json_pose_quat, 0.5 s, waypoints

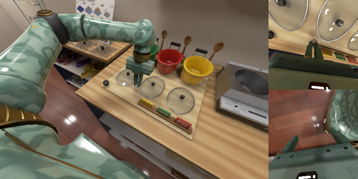R 83 -323 363, -26 0 -97, -1 100 0, 110. L 465 187 924, -20 -1 -98, 5 -100 0, 9. Base. Head 30 50. Camera 178 38 1263, 56 32 -77, 50 -87 0
{"right": {"position": [0.083, -0.323, 0.363], "rotation": [0.129, 0.005, -0.992, 0.000], "gripper": 0.110}, "left": {"position": [0.465, 0.187, 0.924], "rotation": [0.003, 0.995, 0.026, -0.101], "gripper": 0.009}, "base": [0.000, 0.000, 0.000], "head": [0.525, 0.873]}

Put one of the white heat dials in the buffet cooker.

{"left": {"position": [0.514, 0.219, 0.988], "rotation": [0.016, 0.977, 0.188, -0.098], "gripper": 0.000}}
